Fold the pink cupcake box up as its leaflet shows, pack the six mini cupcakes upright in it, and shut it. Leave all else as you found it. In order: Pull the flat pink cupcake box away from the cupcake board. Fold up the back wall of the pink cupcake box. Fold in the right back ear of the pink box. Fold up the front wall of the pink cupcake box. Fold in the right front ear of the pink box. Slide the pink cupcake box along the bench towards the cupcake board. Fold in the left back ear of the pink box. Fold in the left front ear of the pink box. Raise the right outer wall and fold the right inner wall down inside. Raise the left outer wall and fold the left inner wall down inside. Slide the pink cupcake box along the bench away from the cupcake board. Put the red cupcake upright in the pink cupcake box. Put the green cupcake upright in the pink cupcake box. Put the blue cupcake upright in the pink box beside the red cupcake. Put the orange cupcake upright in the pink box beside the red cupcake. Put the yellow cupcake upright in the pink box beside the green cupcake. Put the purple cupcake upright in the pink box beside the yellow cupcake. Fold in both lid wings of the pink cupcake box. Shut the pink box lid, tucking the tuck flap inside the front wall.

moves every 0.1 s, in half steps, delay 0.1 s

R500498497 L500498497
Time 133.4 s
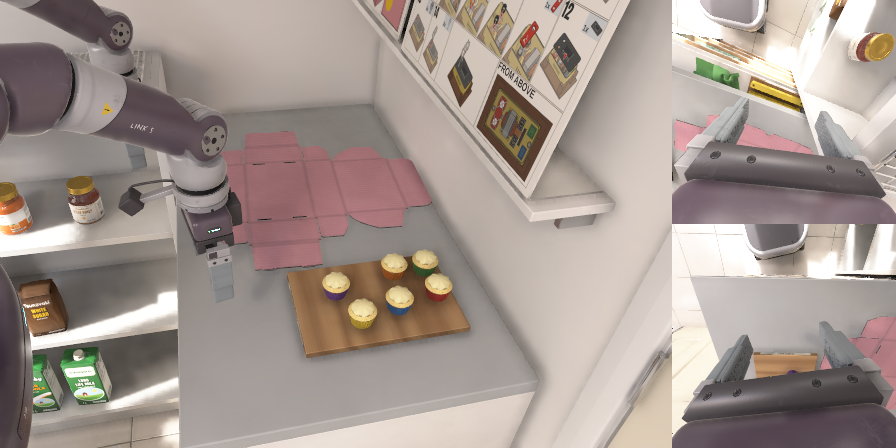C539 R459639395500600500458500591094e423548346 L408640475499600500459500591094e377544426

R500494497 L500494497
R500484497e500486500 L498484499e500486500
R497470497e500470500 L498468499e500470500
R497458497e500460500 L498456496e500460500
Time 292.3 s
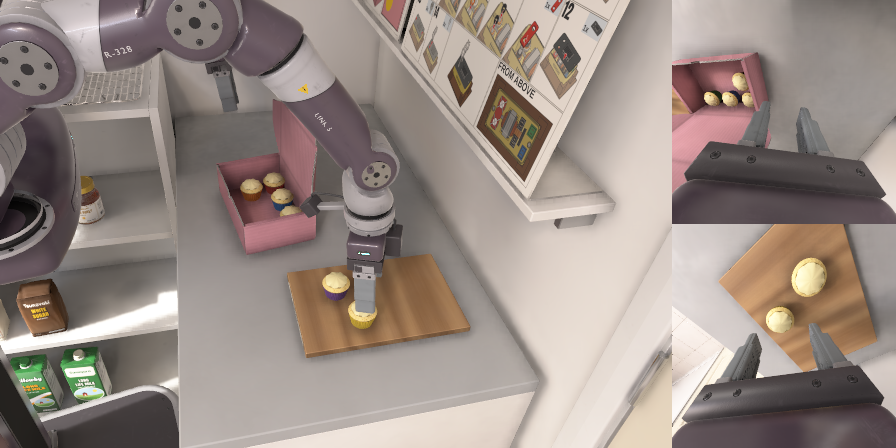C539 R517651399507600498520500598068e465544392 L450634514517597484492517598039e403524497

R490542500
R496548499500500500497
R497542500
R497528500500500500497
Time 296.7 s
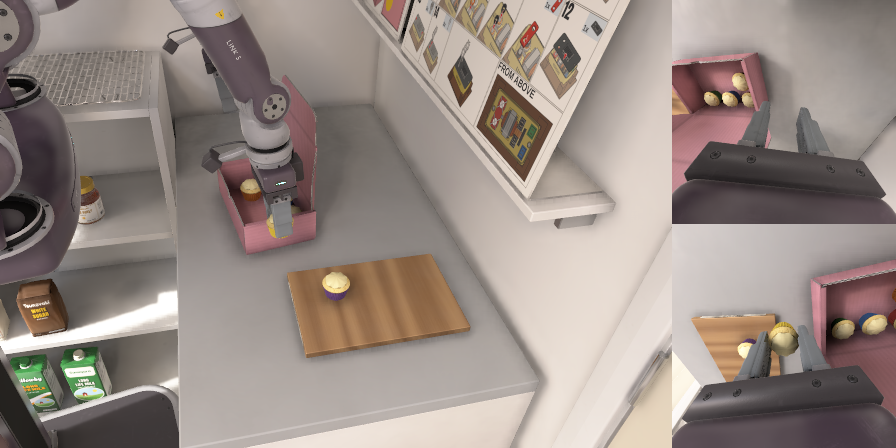C539 R479644432508600502463501593039e444528409 L450634514517597484492517598039e403524497

R466504599502494501500
R467502600502496501500
R470502594503496500500
R479502558
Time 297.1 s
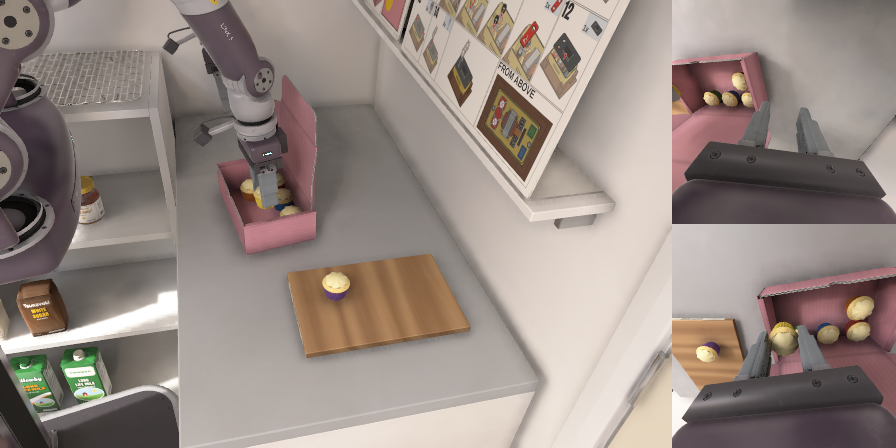C539 R472645453507600502459501591039e439531421 L450634514517597484492517598039e403524497

hold
R499498502
hold
R498506499
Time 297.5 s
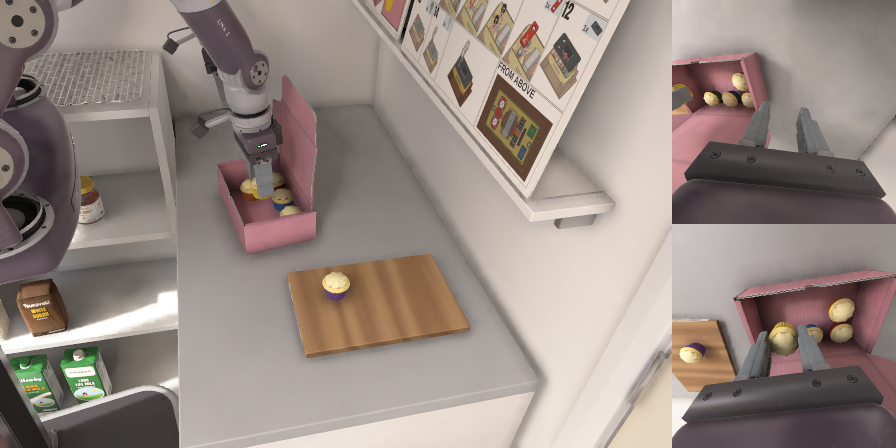C539 R470645458507600503458500591039e438532424 L450634514517597484492517598039e403524497

R494540501500498500500
R490574502500496500500
R494582495
R500570490
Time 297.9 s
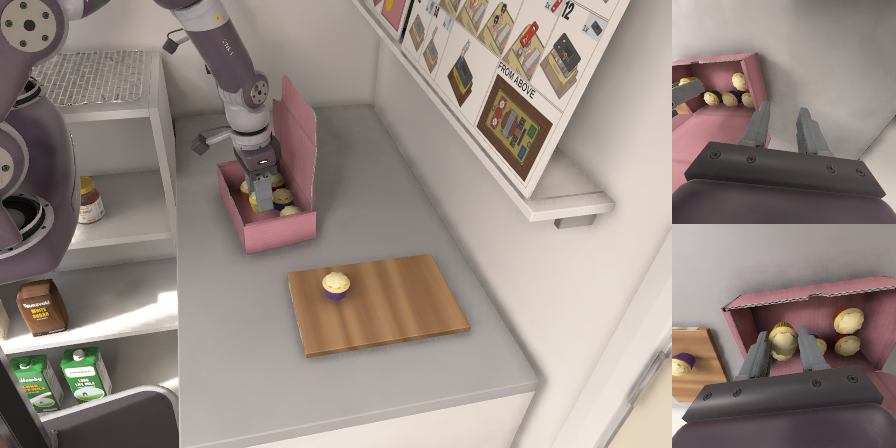C539 R469656458507600502457501590039e440538428 L450634514517597484492517598039e403524497

R500548487
R500526490
R501510493
R498502496
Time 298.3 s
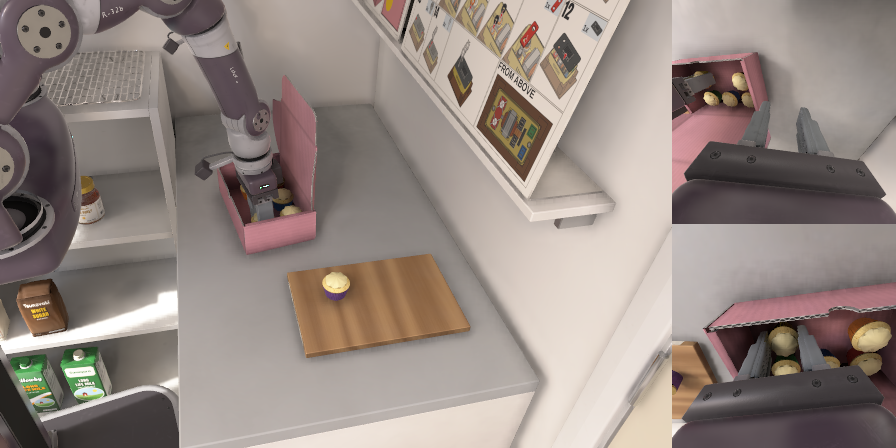C539 R470665456507600503457500590039e443546430 L450634514517597484492517598039e403524497

hold
hold
R500500497500500500511
hold
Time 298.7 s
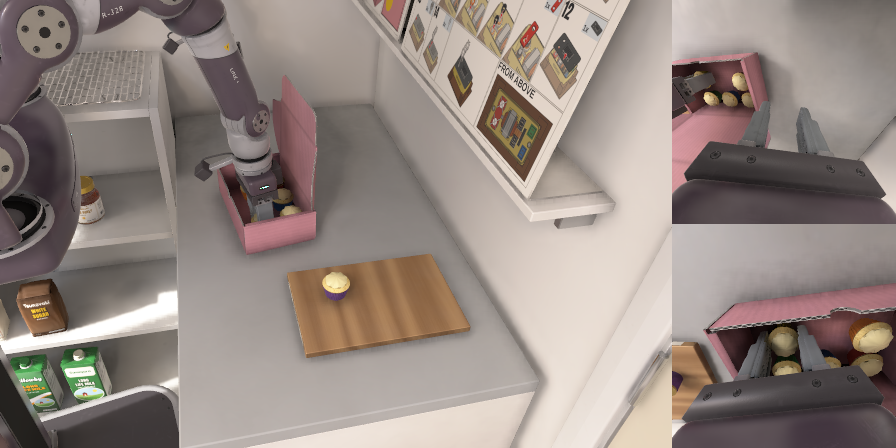C539 R470665456507600503457500590039e444546430 L450634514517597484492517598039e403524497

hold
R498498499
R498492499
R497468500
R497440500
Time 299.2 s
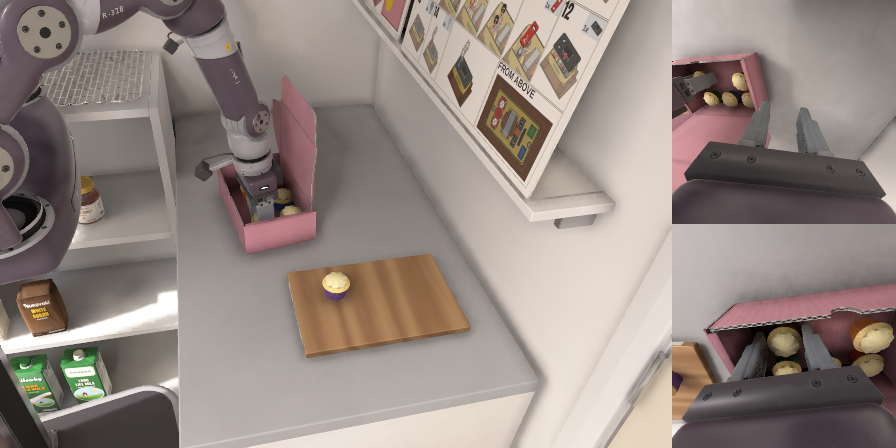C539 R470665456507600503457500590050e444546430 L450634514517597484492517598039e403524497

R500414500
R504404493
R514426457
R526460421499502502500
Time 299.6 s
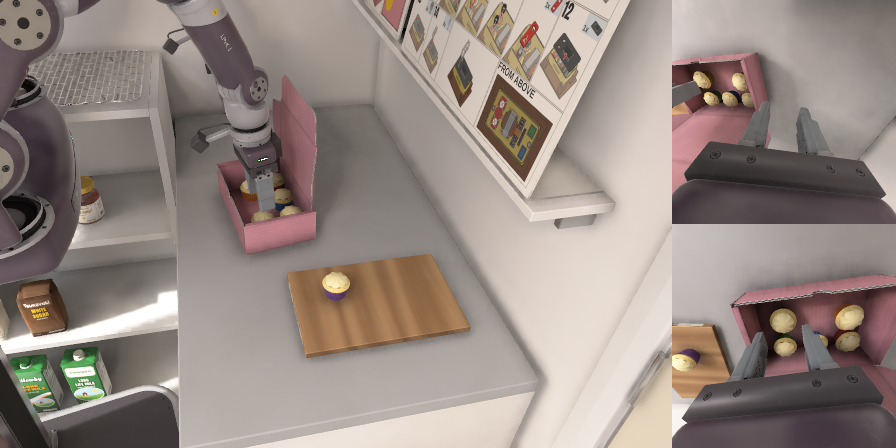C539 R470649456507600503457500590050e439534425 L450634514517597484492517598039e403524497

R533486400499504502500
R535498394500504500503
R542506398498504499500
R553510407498504499507
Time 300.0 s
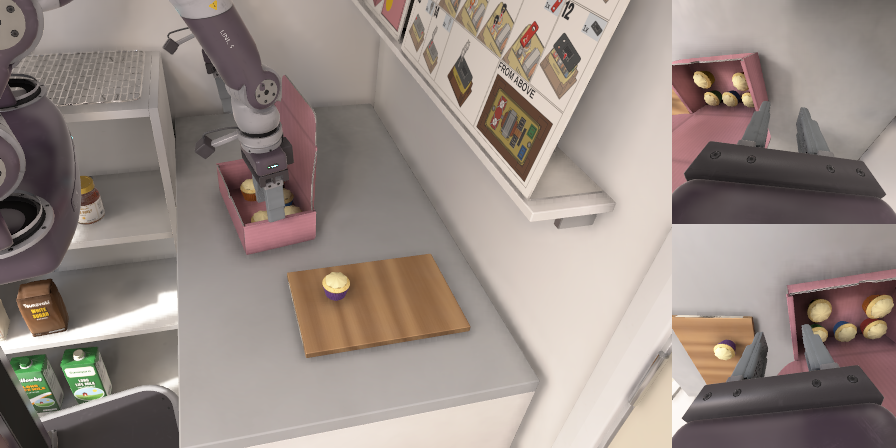C539 R477644437507600503458500591053e442528412 L450634514517597484492517598039e403524497

R570516423497504500500
R586522439497504500508
R594524445498504499500
R589522451500504497500
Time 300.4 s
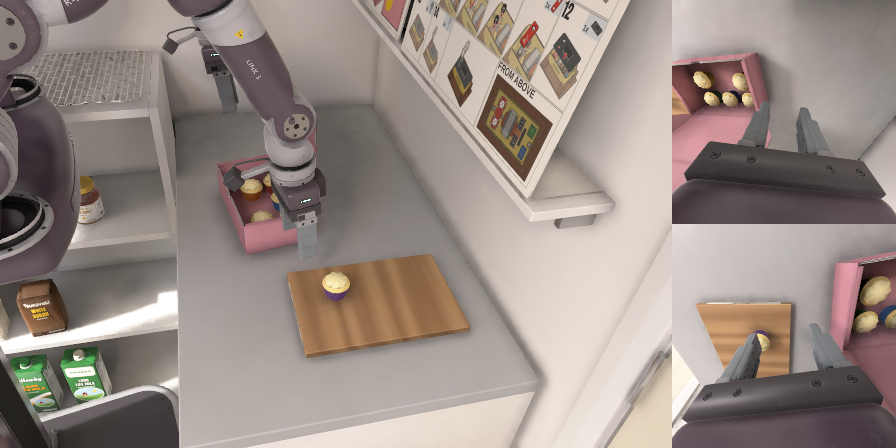C539 R492647421506600503461500592068e451533404 L450634514517597484492517598039e403524497

R555514467
hold
hold
R497498500
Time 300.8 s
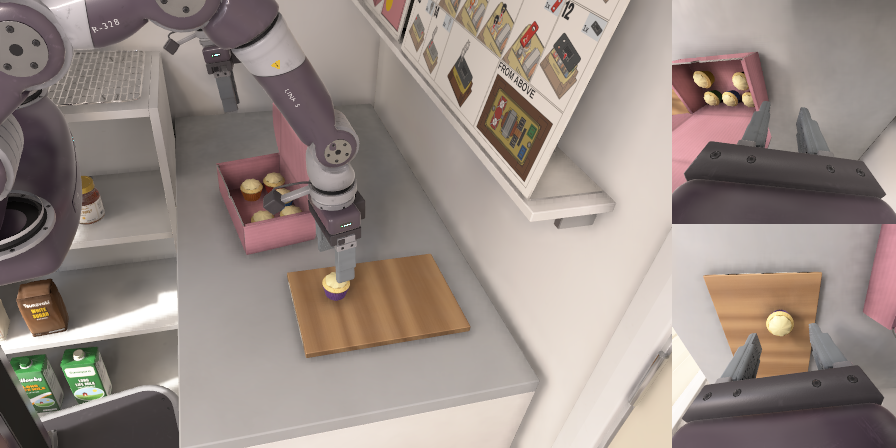C539 R504651414507600503462500593068e458538400 L450634514517597484492517598039e403524497

R501502498
R509514492
R513528485
R510542488
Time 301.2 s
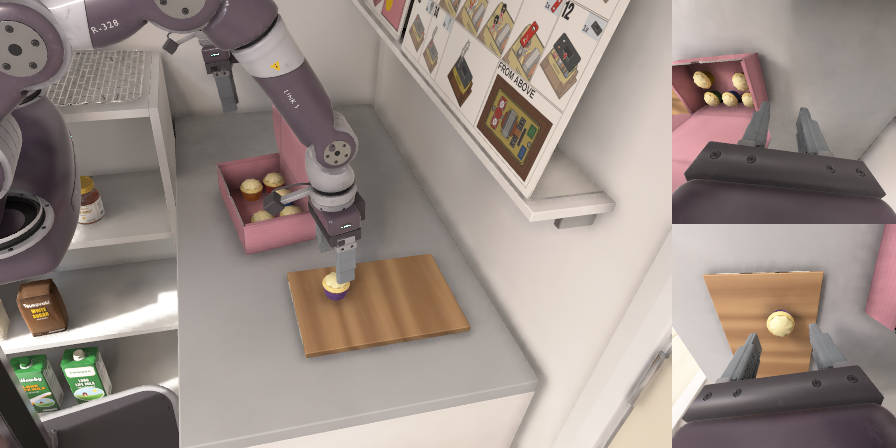C539 R505652414507600502462501593068e459540400 L450634514517597484492517598039e403524497

R501548496500500500497
R498540499500500500496
R497526500
R497510500501500498497
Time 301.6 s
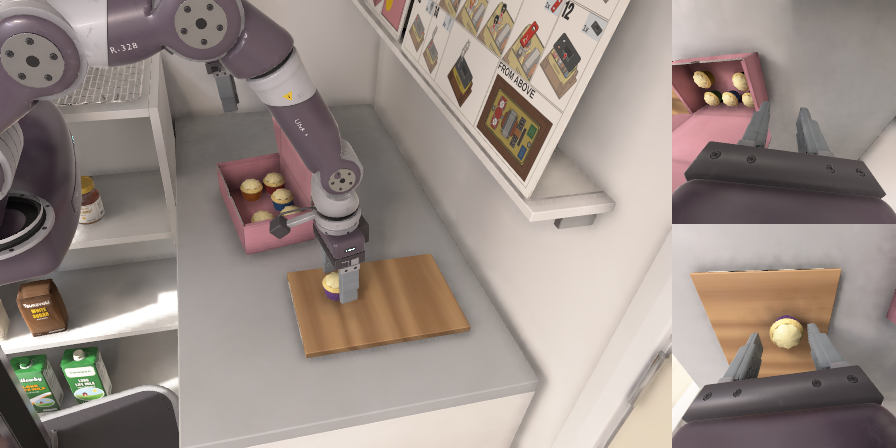C539 R506661412507600502462500593064e464547400 L450634514517597484492517598039e403524497

hold
R498498499
R498498499500500500497
hold
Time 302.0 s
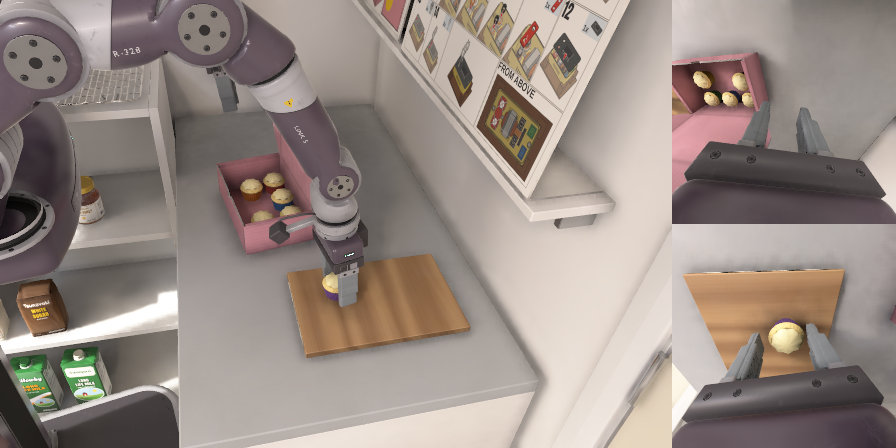C539 R506663412507600503462500593061e464548400 L450634514517597484492517598039e403524497

R498498499500500500497
hold
R498498499500500500497
hold
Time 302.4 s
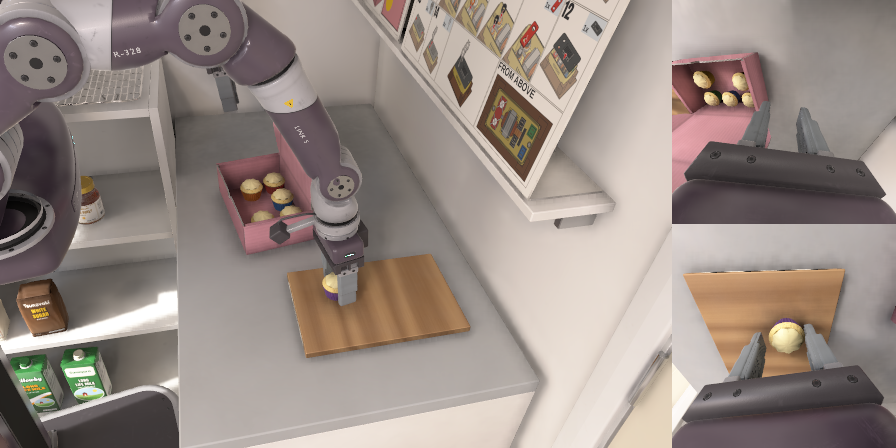C539 R506663412507600503462500593055e464548400 L450634514517597484492517598039e403524497

R497498500500500500497
hold
hold
hold
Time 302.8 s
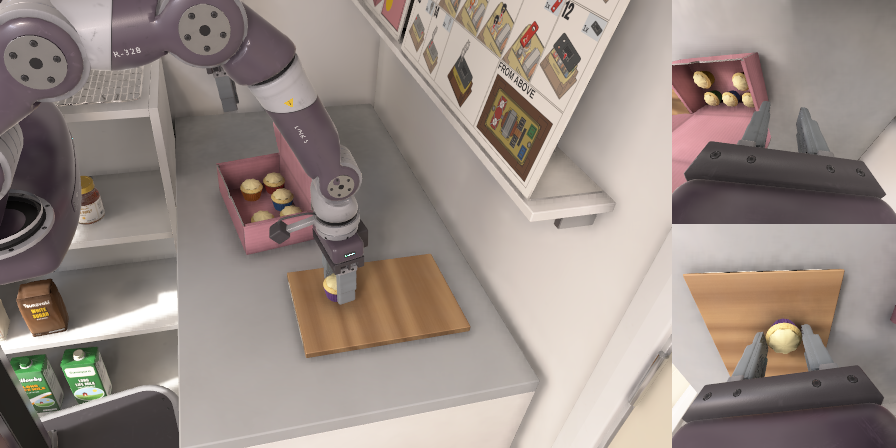C539 R506663412507600503462500593049e464548400 L450634514517597484492517598039e403524497

R498500499500500500497
R498500499500500500496
R498498499
R498498499500500500497
hold
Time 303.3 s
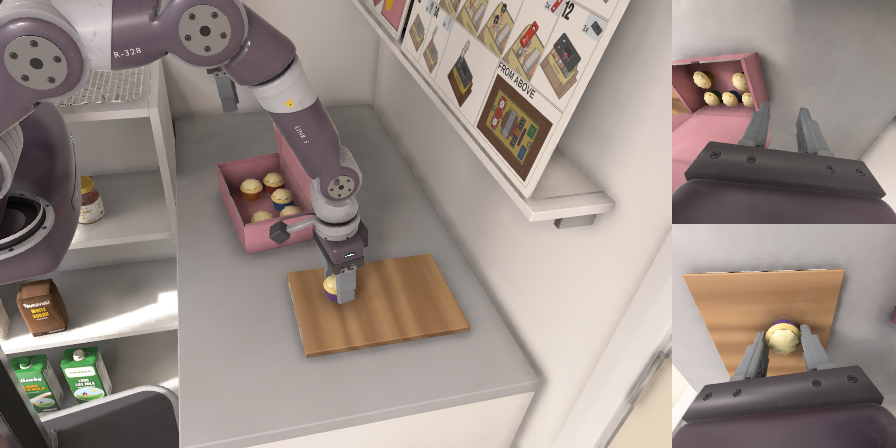C539 R506663412507600503462500593046e464548400 L450634514517597484492517598039e403524497

hold
R498484499
R498462499
R492438504498500499497
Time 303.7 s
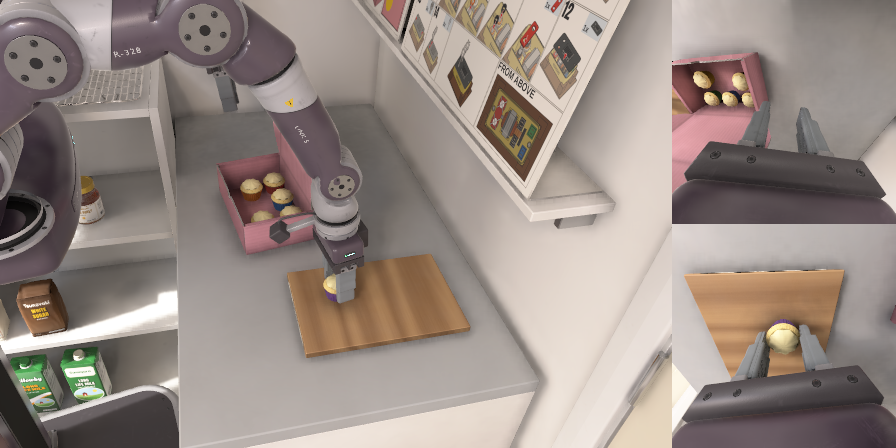C539 R506662412507600503462500593043e464547399 L450634514517597484492517598039e403524497

R478418511500500500496
R454424522500500500509
R426454537500500500497
R407478551500500500509
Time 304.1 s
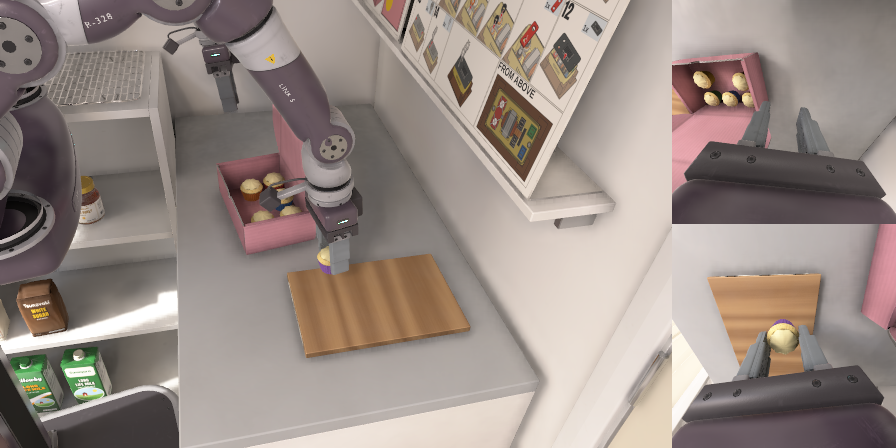C539 R502647415508600502462501593042e456535400 L450634514517597484492517598039e403524497

R403490558500498503500
R412494567500498503497
R429498581502498501509
R444500594502498501500
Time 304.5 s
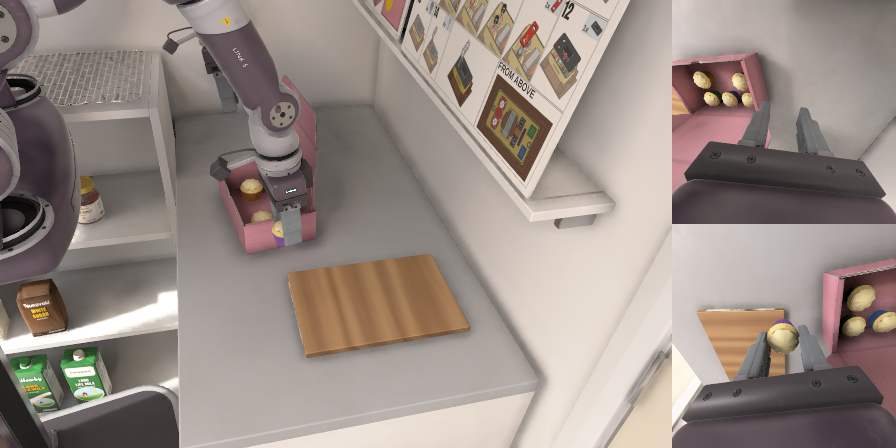C539 R482644427508600502462501592041e445528407 L450634514517597484492517598039e403524497

R455502603502498501497
R461502605502498501509
R462502606502496501500
R464502607
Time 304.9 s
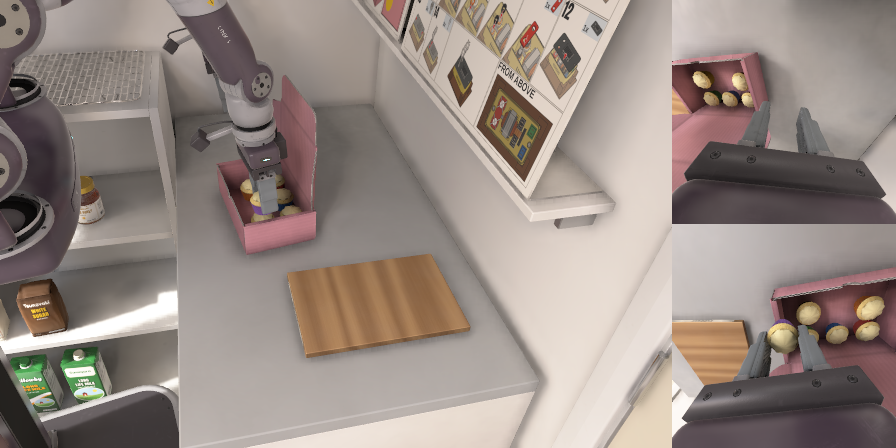C539 R472645448508600501461502592040e439530419 L450634514517597484492517598039e403524497

R465502606
R473502581503498503500
R484500539
hold
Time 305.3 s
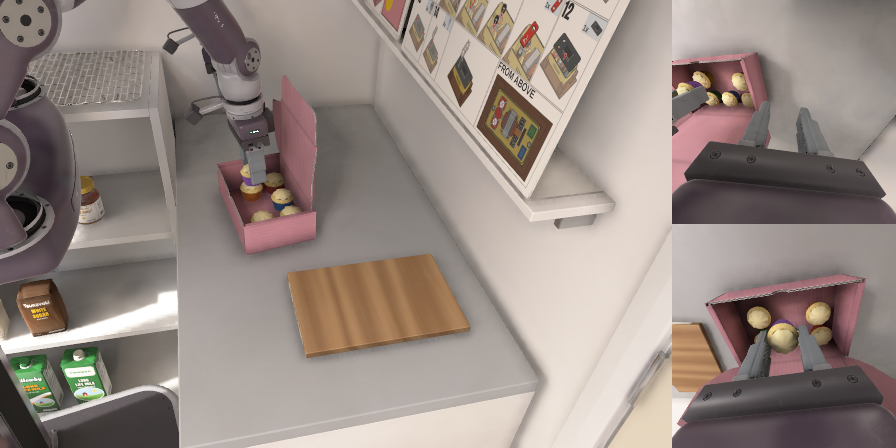C539 R466645469507600502459501591040e434536431 L450634514517597484492517598039e403524497

R500498497501500498500
hold
hold
hold
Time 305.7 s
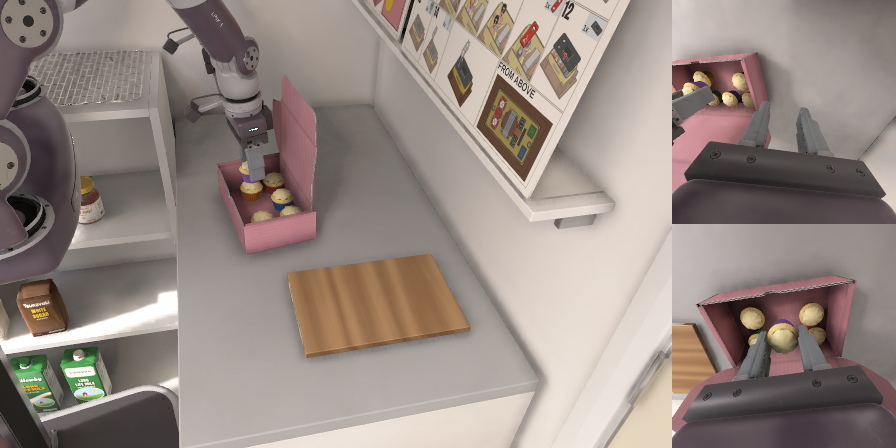C539 R465645470507600503459501591040e434536431 L450634514517597484492517598039e403524497

hold
hold
R499500494
hold
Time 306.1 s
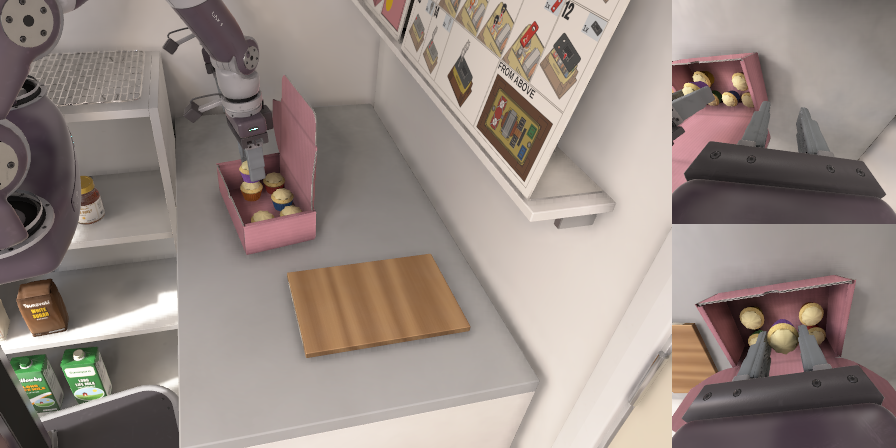C539 R465645471507600503459501591040e434536431 L450634514517597484492517598039e403524497

R500498497
hold
hold
R504538495
R505578494500498500500
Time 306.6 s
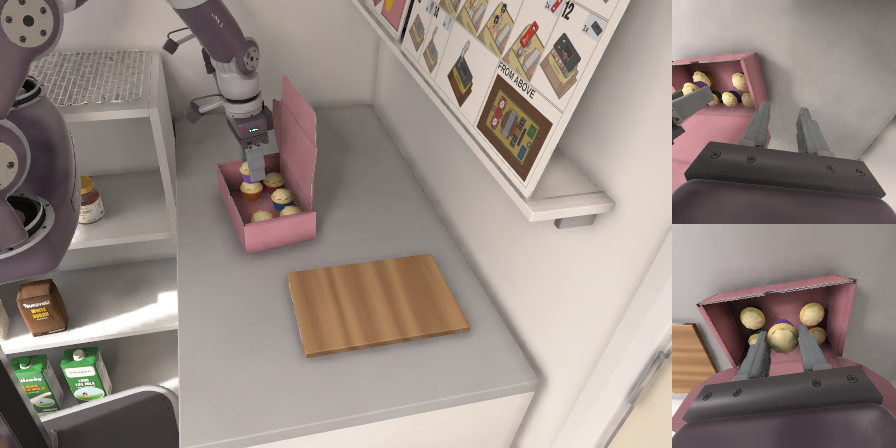C539 R465646470507600503459501591040e434536431 L450634514517597484492517598039e403524497

R502586494
R501570496
R498548496
R495526496
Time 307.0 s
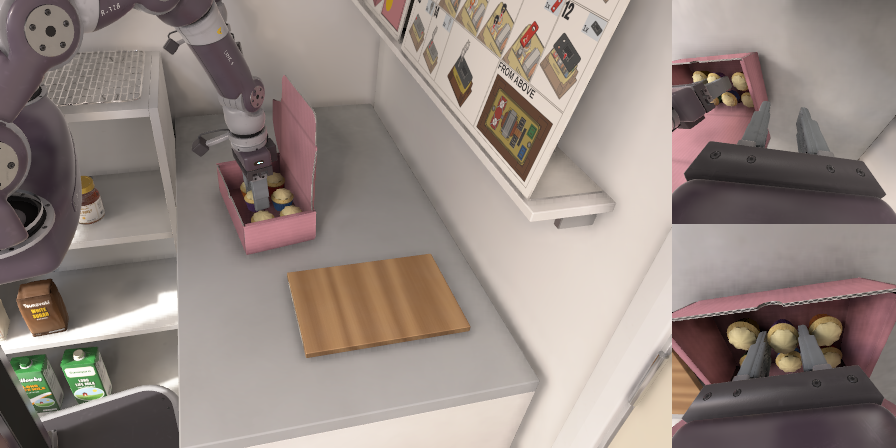C539 R466663470507600502458501591040e439547436 L450634514517597484492517598039e403524497

R495510496
hold
hold
R500500497500500500510 L504490495504514498503
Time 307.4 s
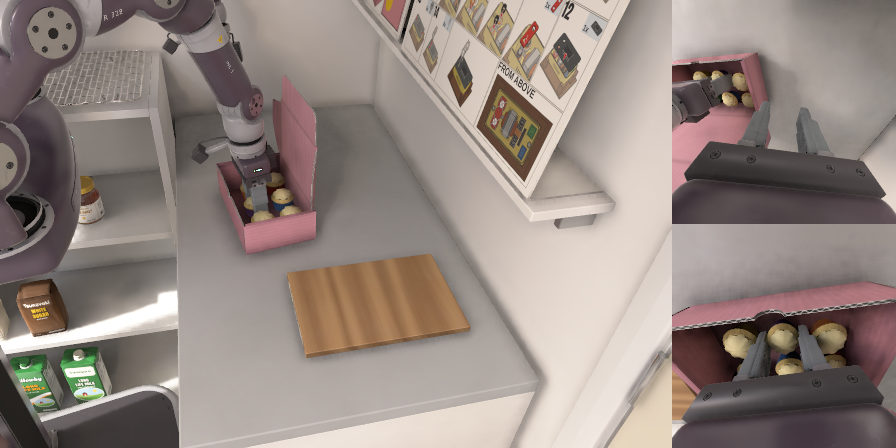C539 R466665470507600503458501591040e439550437 L450634514517597484492517598039e403524497

R500494497 L506480492509528495500
R500470497 L506474492511532493500
R498442499 L506476492509532495500
R498432499 L506476492509532495500
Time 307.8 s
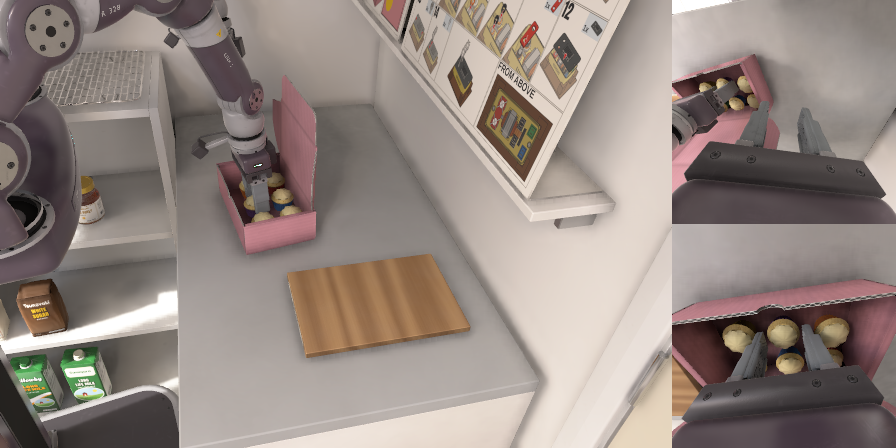C539 R466661470507600503458501591050e439548436 L451630513518597487511511599042e402522495

R501430498 L508476494511532493500
R501432498 L509476492511532493500
R501434496500498500500 L509476492509532495503
R508442481500486497500 L511478493509532495500
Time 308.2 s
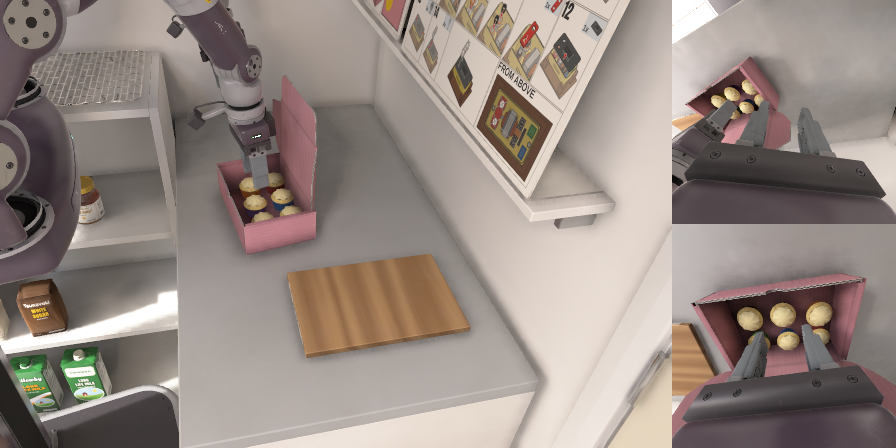C539 R466646470507600503458500591050e435538431 L453626512519598489536503593042e400520492

R516448464501474493497 L514480493509532492500
R520452457500468490500 L515482491509532492500
R518452456500466490500e494456464 L518484491509532495500e500500497
R517452457500466490500 L522486492509532495500e505502494
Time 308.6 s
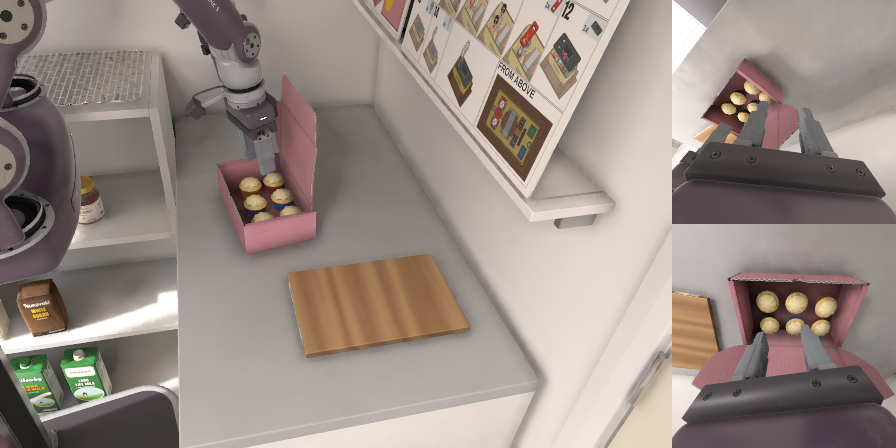C539 R470635463512599506441503580047e433528424 L456622511521597491557495582045e399519490

R519452458500466490500 L525488495511532493500e507504495
R519452458499466492500 L528492494511532493500e510506498
R519454458499468492500 L532494493511532493500e516508500
R522462461500468490500e494486479 L536498494509532492500e520508501
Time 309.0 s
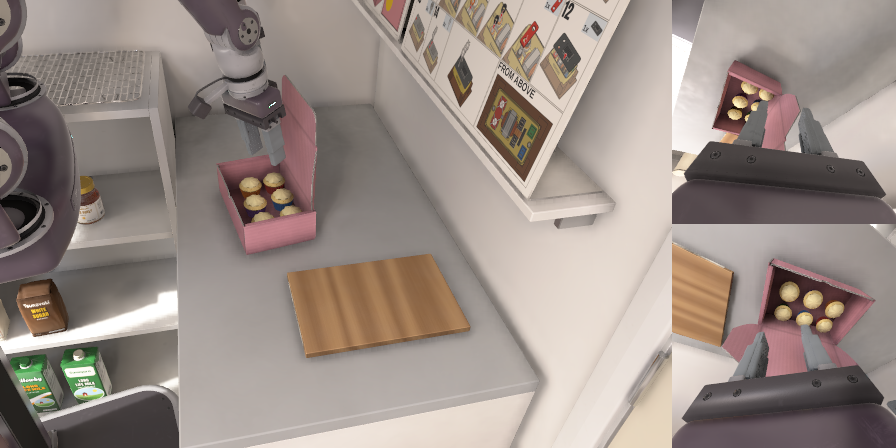C539 R474625454517598510422507563047e430520414 L463620510523597493575487565045e400519489

R527470467500466490500e494486467 L536500494508532494500
R533478473500466490500e502494473 L538498495511530493500
R539486475500468490500e509500479 L535498495511528493500
R543492479500468490500e517502485 L519498495505518497500
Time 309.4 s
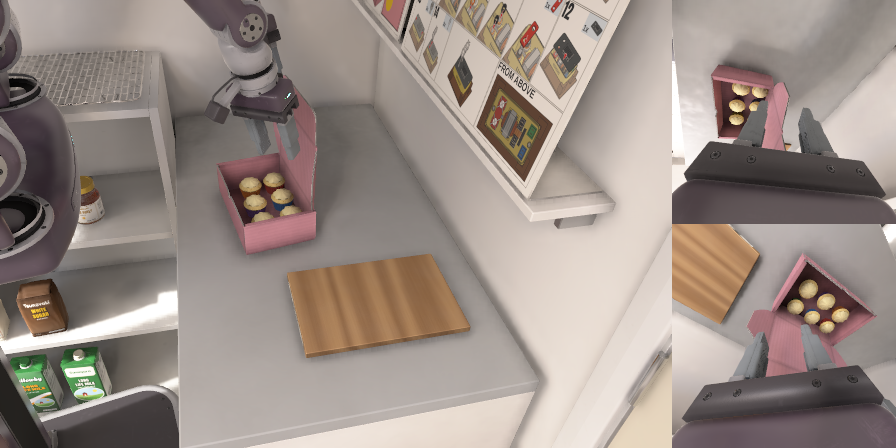C539 R481619447521597516410512541047e429516407 L471620509526596494587479544045e404522489

R544496481500466490500e523506488 L505498497
R545498483500466490500e524508489
R542500483500468490500e524510489
R524498489501480493500e515506494
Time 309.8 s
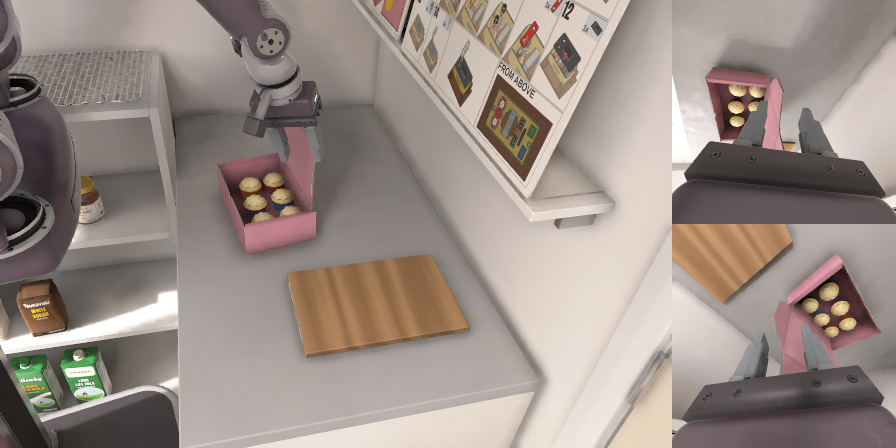C539 R491619444522595522403518518047e434517404 L473620509527596494590478539045e406523489

R507498495
hold
hold
hold
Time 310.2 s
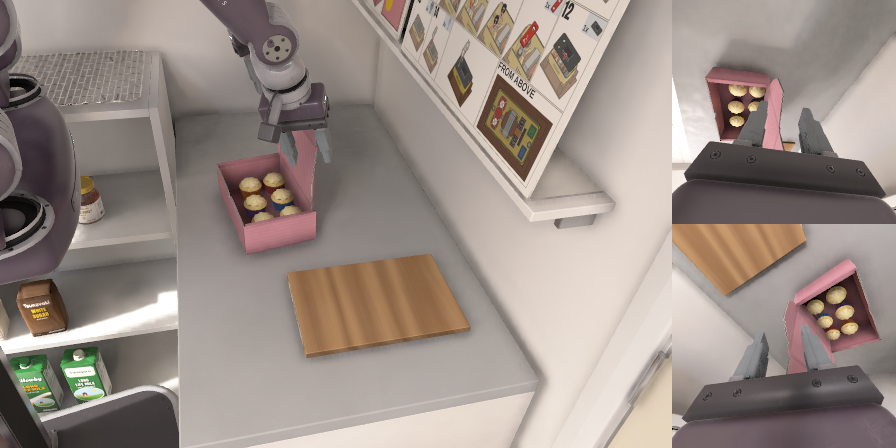C539 R493619443523594524403520512047e435518403 L473620509527596494589478539045e406523489

hold
R497498500
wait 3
R498544506496496512488 L501544498497502510490
R500582510491494521471 L503582497494504521473
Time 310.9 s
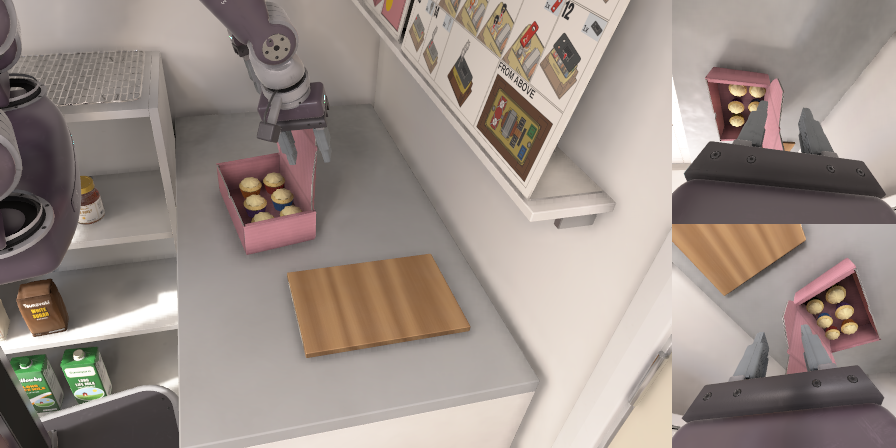C539 R493619443523594524403521512047e435517403 L473620509527596494589478539045e406523489

R501566508493496518500 L501564498493504518500
R494524501497498510482 L493522496496502512482
R482500493499500504500 L482498493
R481496492 L482494490
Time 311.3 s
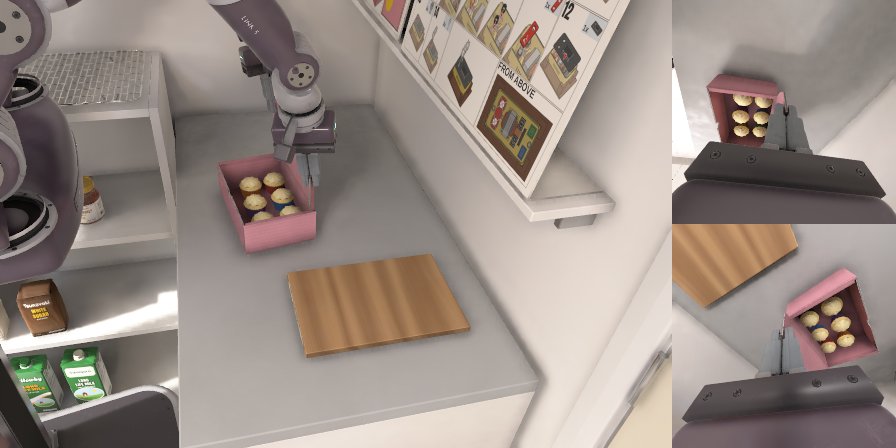C539 R493632445510598519401509509003e444525408 L473632509514598489592491537002e414531492

R490496497 L489496494
hold
R502500501
hold
